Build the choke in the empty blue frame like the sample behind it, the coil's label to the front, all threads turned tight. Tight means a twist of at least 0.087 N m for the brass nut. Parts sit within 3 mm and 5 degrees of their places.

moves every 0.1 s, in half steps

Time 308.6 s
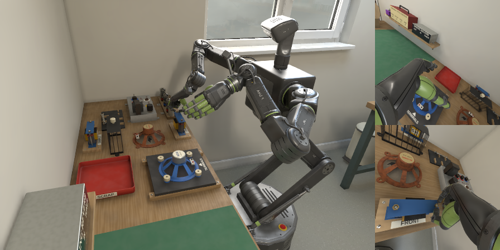C529 R490648558500600501401500516007t517531606i518563608m506543574r490540566l479539559e523577625 L508591462422555530535499594096t515512623i521394624m504394625r487393622l472396602e584603414

R499498499497394500500
R497498500499400499500e552518577
R497498500500410500500e542502552
R499498499497418500500
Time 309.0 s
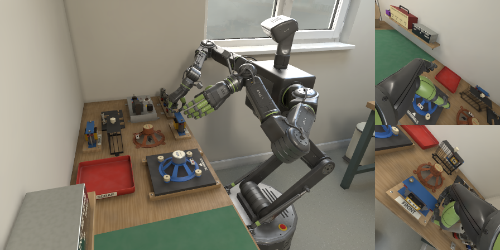C529 R490648558500600501416501446007t517531606i518563608m506543574r490540566l479539559e533580641 L508591462422555530535499594096t515512623i521394624m504394625r487393622l472396602e584603414

R500498497499424499500
R499498499499430499500
R499498499499434501500e500520506
R499498499499434501500e493538502
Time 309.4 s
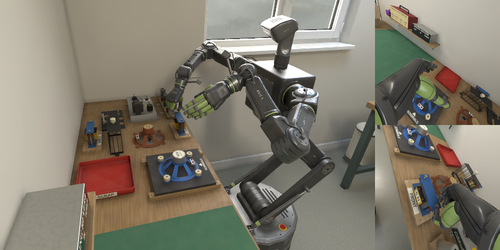C529 R489648557500600501453500412007t517531606i518563608m506543574r490540566l479539559e535583644 L508591462422555530535499594096t515512623i521394624m504394625r487393622l472396602e584603414

R501498499499430501500e484554494
R503498497500426500500e477552484
R503498497500418500500
R503498497500406500500
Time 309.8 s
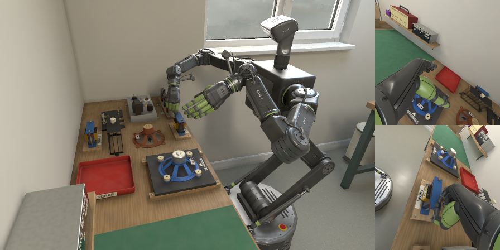C529 R489648557500600501510501401007t517531606i518563608m506543574r490540566l479539559e531593640 L508591462422555530535499594096t515512623i521394624m504394625r487393622l472396602e584603414

R504498496499396501500
R504498496499394501500
R504498496500394500500t500505500i500495500
R506498497500394500500
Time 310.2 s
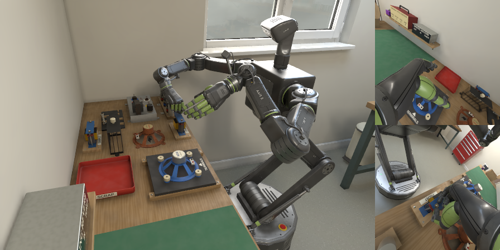C529 R490648556500600499578500437003t517534606i518561608m506543574r490540566l479539559e520597625 L508591462422555530535499594096t515512623i521394624m504394625r487393622l472396602e584603414

R506500500501394501500i501495500e460494407
R506498500501392501500t500497500i501495500
R506496500501404501500t500497500i500499500e477488425
R504498501501428501500t501505496i501493496m500500499r500500498l500500499
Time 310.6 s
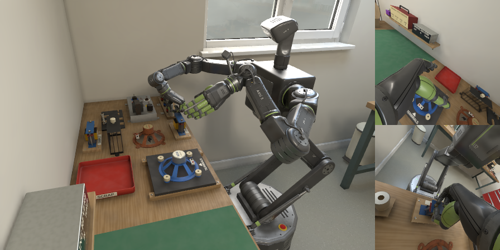C529 R491648556500600499600500506003t517533606i519557608m506543574r490540566l479539559e513596608 L508591461422555530535499594096t515512623i521394624m504394625r487393622l472396602e584603414

Rt502515492i503487491m500500497r500500497l500500497
R500500503501514501500t502519489i504483488r500500497e500494503
R499500504501554501500t502515492i504485490m500500497r500500497l501501498
R497500503501586501500t502514493i503486491m500500497r500500497l501501498
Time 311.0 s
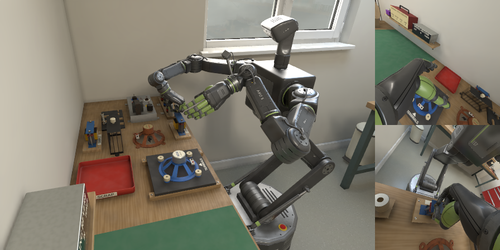C529 R490648556500600500600500496000t517536605i519556607m507543571r490540563l479540556e514594608 L508591461422555530535499594096t515512623i521394624m504394625r487393622l472396602e584603413

R497500506500602500500t502515492i503484490m500500497r500500497l501501498e523504575 Le500498500
R497500506500606500500t503517490i504482488m500500497r500500497l500500498
R499502507500608500500t503518489i504481487m500500497r500500497l500500498
R499502507500608500500m500500497l500500498e550498591
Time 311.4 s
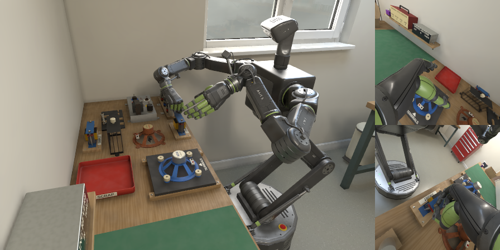C529 R489648556499600500562501421000t517536605i519556608m507543567r491540559l479541553e520595625 L508591462422555530535499594096t515512623i521394624m504394625r487393622l472396602e584603413

R502502507500608500500m500500497r500501498l500501498
R502502507500608500500e555482574
R505502507499602499500
R506500505497590500500m500501499r499501499l500501499
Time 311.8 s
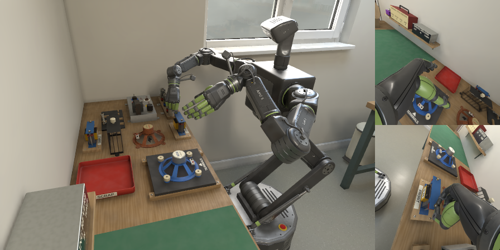C529 R489648557500600501490501401000t517537606i518556608m507543564r491541557l479542552e531592641 L508591462422555530535499594096t515512623i521394624m504394625r487393622l472396602e584603413

R507500504500580500500
R507500504500576500500
R509502502500574500500m500501499r500502499
R509502502500574500500e501484499
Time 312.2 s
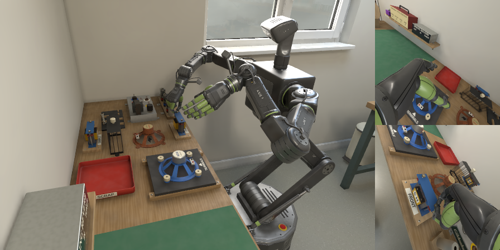C529 R489648558500600501438500421000t517537606i518556608m507545563r490542556l478542551e536589645 L508591462422555530535499594096t515512623i521394624m504394625r487393622l472396602e584603413

R510502501500576500500e491482489
R508500500500580500500e481486480
R508500500500584500500
R510500498500594500500
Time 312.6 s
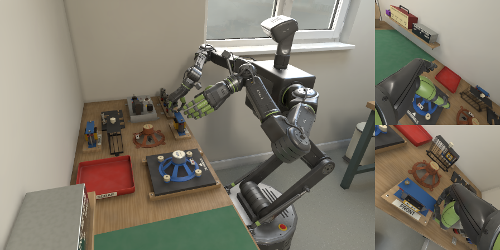C529 R489648559500600501404500471000t517537606i518556608m507545563r490543556l478542551e532586641 L508591462422555530535499594096t515512623i521394624m504394625r487393622l472396602e584603413

R510500498499604501500e445484426
R508500497499606501500e443480411
R507500495501606501500e444490401
R507500495501606501500e453496400
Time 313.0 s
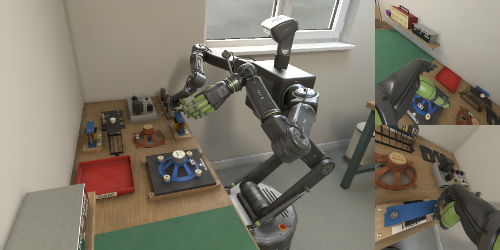C529 R491648559500600500412500548000t517537606i518556608m507545563r490543556l478542551e520584623 L508591462422555530535499594096t515512623i521394624m504394625r487393622l472396602e584603413

R505500494500600500500t502512493i503487491e467478408
R504500496500582500500t501503498i501497498e481468423
R503500497500556500500t500498500i500501500e490476448
R503500497500528500500t500496500i499504500
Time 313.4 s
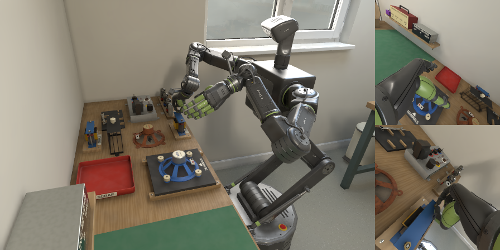C529 R491648558500600500448500585000t517536605i519557608m507545563r490543556l478542551e516579608 L508591462422555530535499594096t515512623i521394624m504394625r487393622l472396602e584603413

Rt500494500i499505500
Rt500497501
R501498501i499503500m500499502r500499501l500499501
R501498501499494501500i500502500m500499505r500499502l500500503
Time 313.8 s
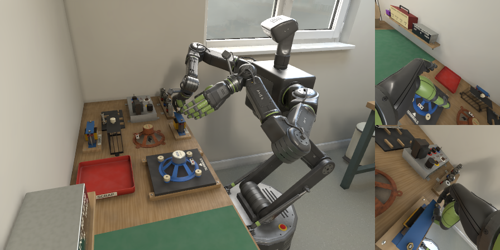C529 R491648557500600500449500586006t517532606i518562608m507544564r490542556l478542551e516579607 L508591462422555530535499594096t515512623i521394624m504394625r487393622l472396602e584603413

R500498500499474501500t501499500m500498507r500498506l500499504
R499498501500448500500m500499507r500499504l501498506
R499498504500422500500t500499500m500500506
R499498504500404500500r500498503l500499502e532492581
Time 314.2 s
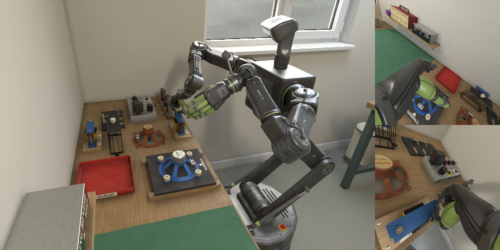C529 R491648558500600500416500554007t518531606i518563608m507543572r490541561l479540557e518578615 L508591461422555530535499594096t515512623i521394624m504394625r487393622l472396602e584603413

R499498504499396499500m500500503r500498503l500500502
R499498501499394499500r500499503
R499498501499394501500e554520592
R499498501499398501500r500501501l501499501
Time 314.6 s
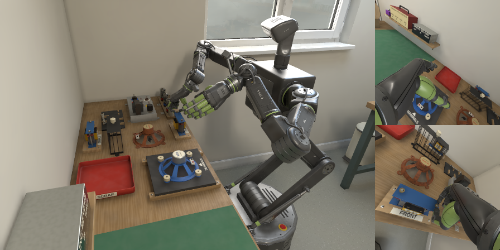C529 R490648558500600501402500478007t517531606i518563608m507543574r490539565l478540559e528580634 L508591462422555530535499594096t515512623i521394624m504394625r487393622l472396602e584603413

R499498499499408499500r500501501e544508556
R499500499499416499500r500501501
R499498499497424500500e521502522
R499498499497430500500
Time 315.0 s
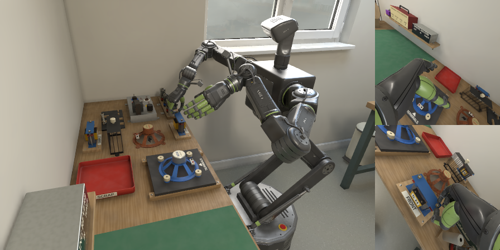C529 R490649558500600500433500426007t517531606i518563608m507543574r490540566l479539560e535581643 L508591462422555530535499594096t515512623i521394624m504394625r487393622l472396602e584603413

R499496499499434501500e500520506
R499498499500432500500e493544505
R501498499500428500500e483556492
R503498497499424501500e480552487
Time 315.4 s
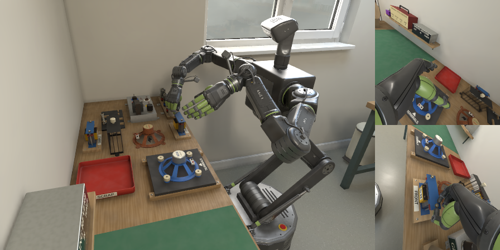C529 R489649558500600501471501404007t517531606i518563608m507543574r490540566l479539560e534589644 L508591462422555530535499594096t515512623i521394624m504394625r487393622l472396602e584603413

R503498497499416501500
R503500497500404500500
R504498496500396500500
R504498496500394500500
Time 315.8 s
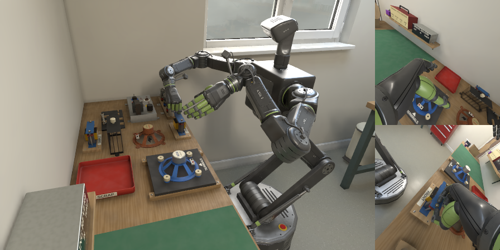C529 R489649557500600500548500412007t517531606i518563608m507543574r490540566l479539560e525595634 L508591462422555530535499594096t515512623i521394624m504394625r487393622l472396602e584603413

R504498496500394500500t500505500i500495499
R506498497500392500500
R506498500501394501500i500495500e462496408
R506500500501394501500t500500501i500495500
